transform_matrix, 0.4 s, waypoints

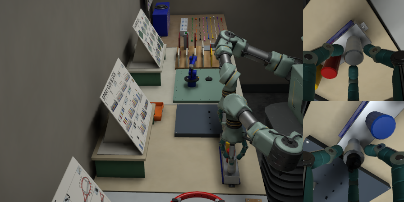R 398 -33 89, 0 0 -100, 100 4 0, 41, tips 0 -29 146, 25 14 147, -25 14 146. L 422 222 93, 0 0 -100, 26 96 0, 38, tips 0 27 147, 23 -14 147, -23 -14 147. Base. Camera 693 1539 1037, 2 -89 -46, -100 0 -5
right matrix: -0.044 0.999 0.003 0.398 0.999 0.044 0.000 -0.033 0.000 0.003 -1.000 0.089; gripper: 0.041; thumb: 0.000 -0.029 0.146; index: 0.025 0.014 0.147; middle: -0.025 0.014 0.146
left matrix: -0.964 0.265 0.003 0.422 0.265 0.964 -0.001 0.222 -0.003 0.000 -1.000 0.093; gripper: 0.038; thumb: 0.000 0.027 0.147; index: 0.023 -0.014 0.147; middle: -0.023 -0.014 0.147
base: 0.000 0.000 0.000

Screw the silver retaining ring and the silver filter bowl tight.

right matrix: -0.689 0.724 0.002 0.399 0.724 0.689 0.001 -0.033 0.000 0.002 -1.000 0.086; thumb: 0.000 -0.028 0.146; middle: -0.024 0.014 0.146
left matrix: -0.903 -0.429 0.001 0.423 -0.429 0.903 0.001 0.222 -0.001 0.000 -1.000 0.090; index: 0.023 -0.013 0.146
